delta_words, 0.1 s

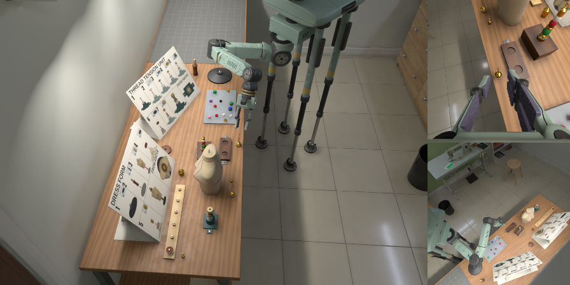R 108 1250 1215, -20 83 -52, -93 0 36, 34. Base. Camera 1360, -2 75 66, 100 2 0

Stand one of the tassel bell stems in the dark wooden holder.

R down 1 tipaway 0
